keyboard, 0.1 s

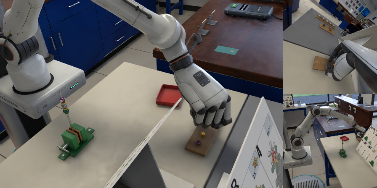R 153 549 543, 3 100 -3, 65 -4 -76, 0, tips 25 51 155, 26 78 157, 9 64 89, -14 61 80, -31 60 72. Camera 579, -5 61 79, 100 8 0

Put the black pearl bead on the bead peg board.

> f1 thumb 0 1 0
